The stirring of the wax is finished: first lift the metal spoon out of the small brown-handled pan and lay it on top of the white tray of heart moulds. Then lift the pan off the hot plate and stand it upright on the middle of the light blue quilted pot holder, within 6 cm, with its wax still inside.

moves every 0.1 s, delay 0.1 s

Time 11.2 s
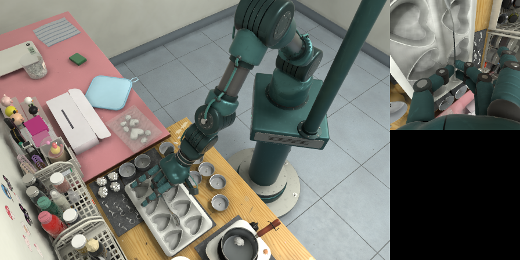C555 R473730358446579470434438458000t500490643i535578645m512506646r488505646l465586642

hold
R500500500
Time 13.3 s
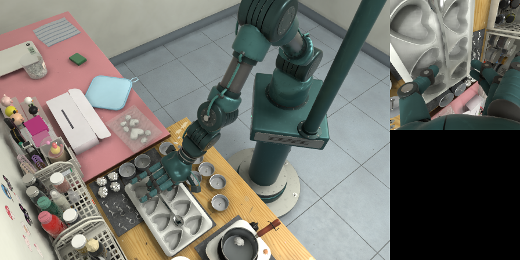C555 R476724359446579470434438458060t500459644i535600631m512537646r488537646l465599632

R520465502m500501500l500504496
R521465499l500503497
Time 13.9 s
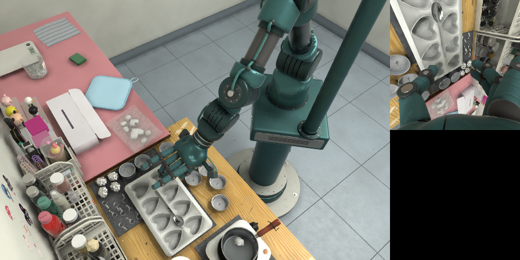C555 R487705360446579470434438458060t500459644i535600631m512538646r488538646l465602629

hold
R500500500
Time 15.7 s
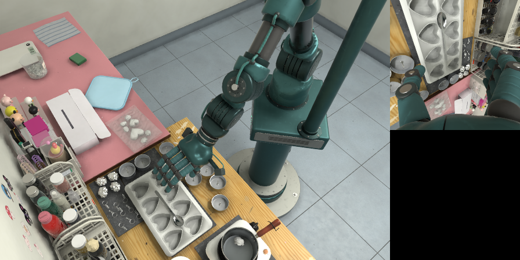C555 R492704357452580463438439450109t500436645i535564647m512563647r488563647l465564647

R522497489499482495500t500506500i500489500m500489500r500490500l500489500
R522497489499482495500t500506500i500489500m500489500r500489500l500489500
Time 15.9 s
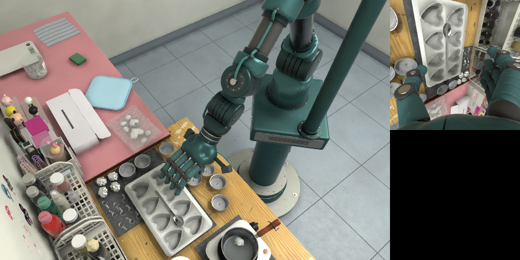C555 R496703355459581457443441443099t500439645i535558647m512556647r488557647l465558647

R523496489499481496500t500506500i500489500m500488500r500489500l500489500
R523496489499481496500t500507500i500488500m500488500r500489500l500489500
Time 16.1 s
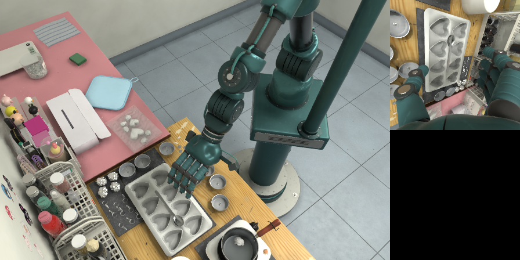C555 R501702353468582452449442436090t500442645i535551647m512550647r488551647l465551647

R523497489500481495500t500508499i500488500m500488500r500489500l500489500
R522497489500481495500t500509499i500488500m500488500r500489500l500489500
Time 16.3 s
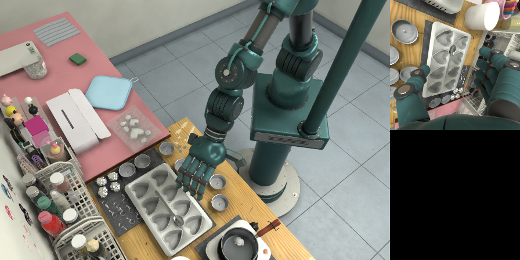C555 R507701350477582448457443430081t500444645i535544647m512543647r488545647l465545647

R522497489500481495500t500510500i500489500m500488500r500488500l500488500
R522497488499481495500t500511500i500488500m500488500r500488500l500488500
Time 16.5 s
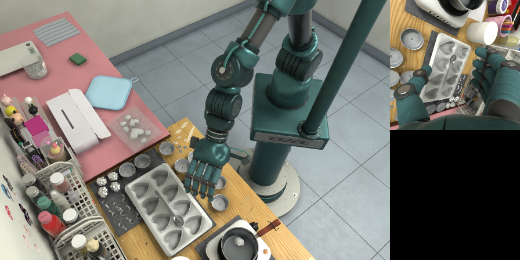C555 R512701348487583446465445424070t500449645i535538647m512536647r488538647l465539647

R522497488500482495500t500511500i500489500m500495500r500489500l500488500
R522497488500482495500t500511500i500495500m500495500r500495500l500495500
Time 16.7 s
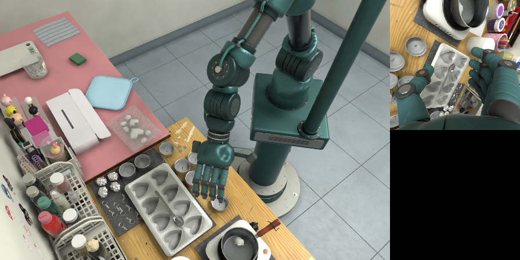C555 R517700345497583444474446420059t500454645i535531647m512530647r488531647l465532647

R522496488500481495500t500511500i500495500m500496500r500495500l500495500
R521497488501481495500t500511500
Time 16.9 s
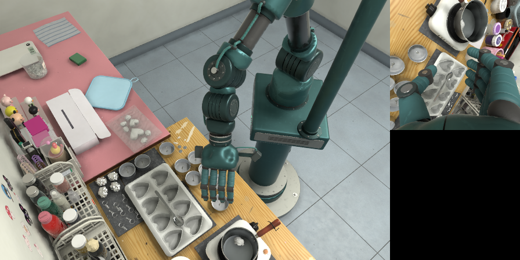C555 R522699343507583445483447417051t500459645i535527647m512528647r488528647l465527647

R522497488501481495500t500512500i500498500
R523498487501481495500t500504499i500497499m500497499r500497499l500497499
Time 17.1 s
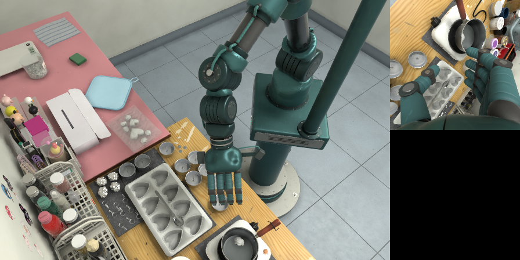C555 R526698340517583447493448415043t500464645i535525647m512525647r488526647l465526647

R523498487501482495500t500514496i500494498m500494498r500494498l500494498
R524499486501482495500t500502500i500500499m500501500r500500499l500500499
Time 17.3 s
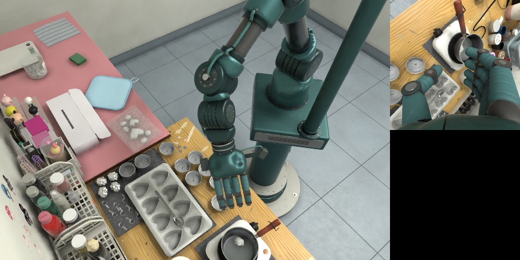C555 R532698338527583451504448414038t500468645i535524646m512524646r488524647l465524647

R525501486501482496500t500502499i500501500m500501500r500501500l500501500
R526506485502482496500t500510498i500498500m500498500r500498500l500498500
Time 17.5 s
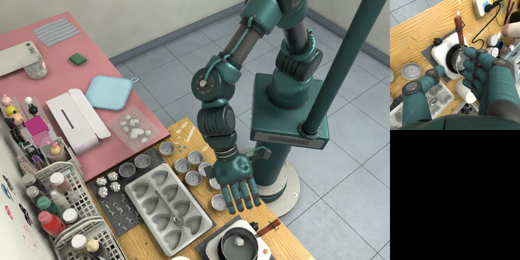C555 R537698335536582456513449415032t500472643i535522646m512523646r488522646l465523646

R526509485502484496500t500501501i500502501m500501501r500502501l500502501
R520513487501490497500
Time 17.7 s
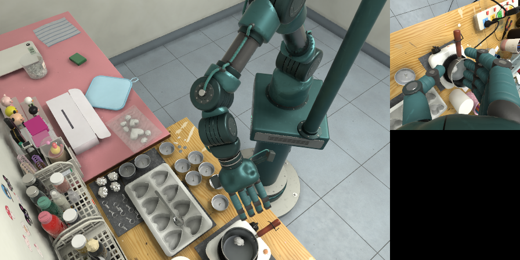C555 R543699332543582463523450417030t500474643i535523646m512523646r488523646l465523646

R514513490500495498500
R507508495
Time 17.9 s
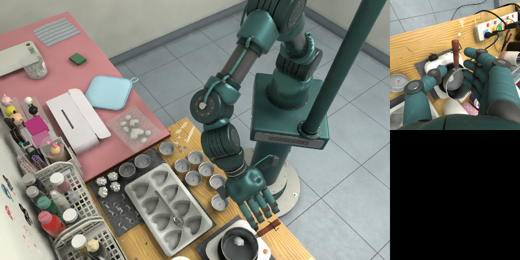C555 R547702329547581466527450418031t500474644i535524646m512524647r488524646l465524647

Rm500501500
hold
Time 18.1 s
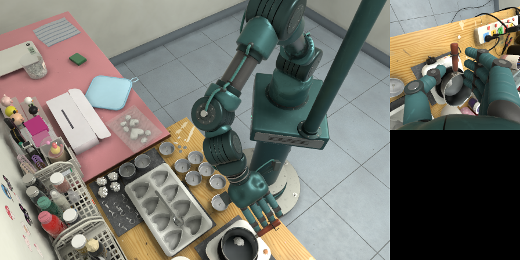C555 R548703328548581466528450418033t500473644i535525647m512524647r488525647l465525647

hold
R502506498l500499500
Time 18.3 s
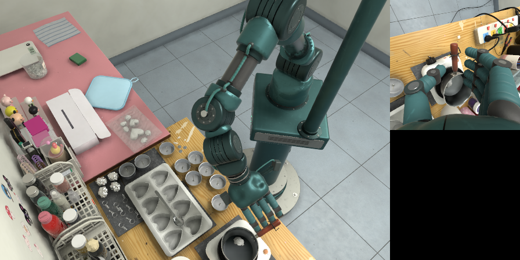C555 R548703328548581466527450418033t500473644i535525647m512525647r488525647l465525647

R505512495499500501500
R509516493
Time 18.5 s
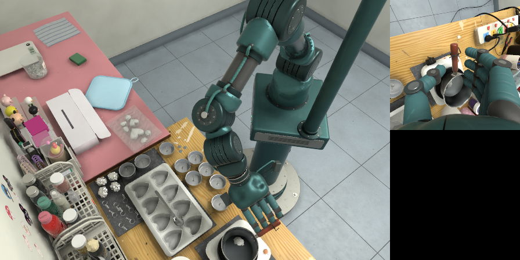C555 R549706327547581466528449418033t500473644i535525647m512525647r488525647l465524647

R510517493
R508515494
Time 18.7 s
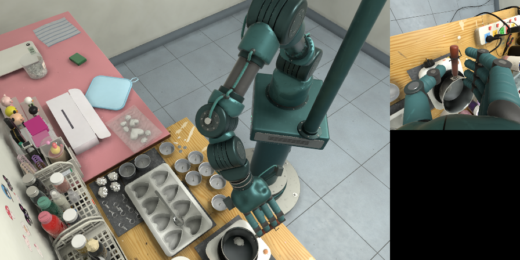C555 R551709326547581466528449418033t500473644i535525647m512525647r488525647l465524647

R506511496
R505508497
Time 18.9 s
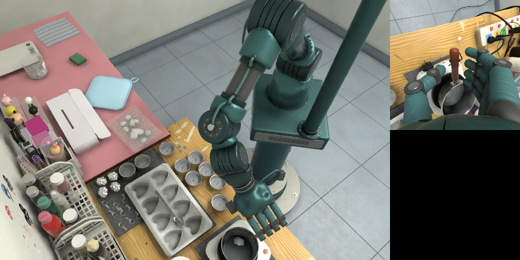C555 R552712325547581465528449419033t500473644i535525647m512525647r488525647l465524647

R504507497
R503504498
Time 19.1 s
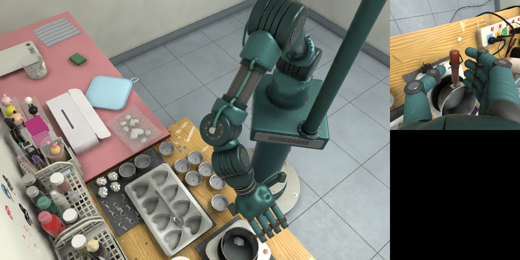C555 R553713324547581466528449419033t500473644i535525647m512525647r488525647l465524647

hold
R500500500
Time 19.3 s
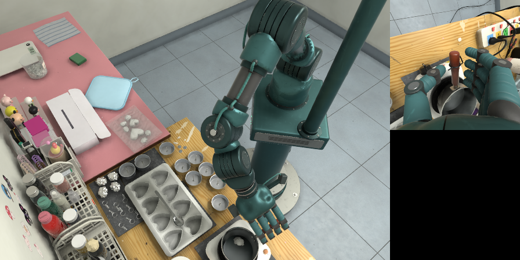C555 R553714324547581465528449419033t500473644i535525647m512525647r488525647l465524647

hold
Rt500502500i500498500m500498500r500498500l500498500
Rt500505500i500495500m500494500r500495500l500495500
hold
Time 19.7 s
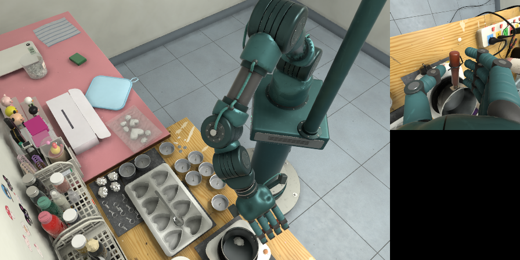C555 R553714324547581465528449419031t500474644i535523647m512523647r488523647l465522647

Rt500505500i500495500m500494500r500495500l500495500
Rt500505500i500495500m500494500r500495500l500495500
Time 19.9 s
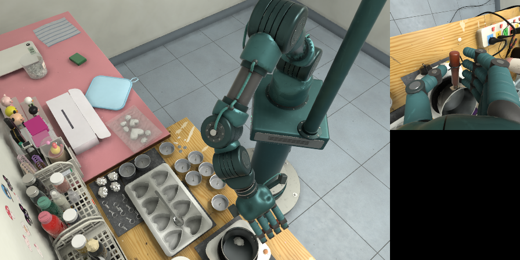C555 R553714324547581465528449419025t500477644i535520647m512519647r488520647l465519647

Rt500505500i500495500m500494500r500495500l500495500
Rt500505500i500495500m500494500r500495500l500495500
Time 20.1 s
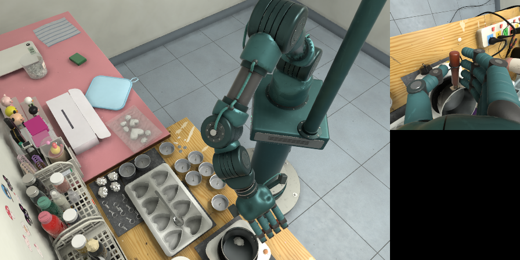C555 R553714324547581465528449419019t500479644i535517647m512516647r488517647l465517647

Rt500505500i500495500m500494500r500495500l500495500
Rt500505500i500495500m500494500r500495500l500495500
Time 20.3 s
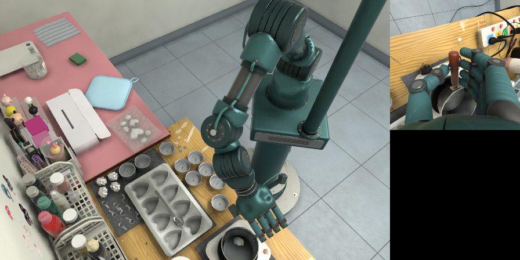C555 R553714324547581465528449419015t500481645i535515647m512514647r488515647l465514647

Rt500500499i500495500m500499499r500495500l500499500
Ri500495500r500499500
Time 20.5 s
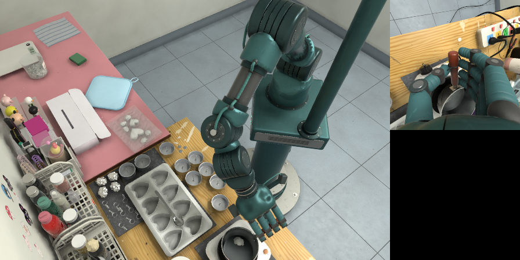C555 R553714324547581465528449419013t500481645i535513647m512513648r488513647l465513647

Rt500513495i500496498m500493497r500495498l500495498
Rt500526488i500493496m500488496r500491496l500489496
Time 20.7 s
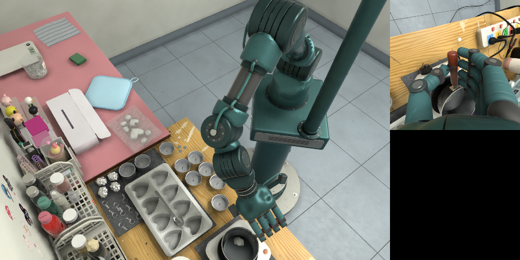C555 R553714324547581465528449419013t500481644i535511647m512512647r488513647l465513647

Rt500535481i500489494m500484494r500487494l500485494
Rt500533482
